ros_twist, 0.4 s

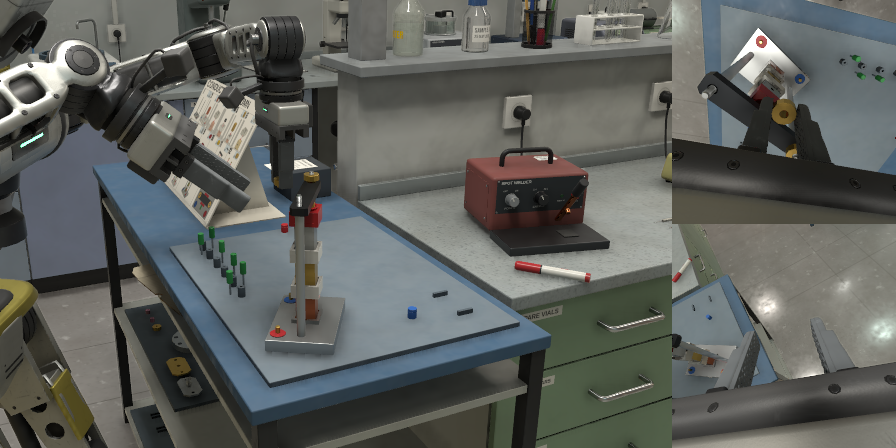R 459 -243 344, 77 14 -62, 18 -98 0, 55. L 466 70 265, -1 0 -100, -46 89 0, 24. Base. Camera 627 -1059 607, -6 94 -34, 100 7 0

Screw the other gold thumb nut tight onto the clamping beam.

right_twist: {linear: {x: 0.000, y: 0.000, z: 0.000}, angular: {x: 0.00, y: 0.00, z: 0.00}}
right_gripper: {position: 0.055}
left_twist: {linear: {x: 0.094, y: -0.126, z: 0.060}, angular: {x: 0.00, y: 0.00, z: -0.02}}
left_gripper: {position: 0.016}
cmd_vel: {linear: {x: 0.000, y: 0.000}, angular: {z: 0.000}}
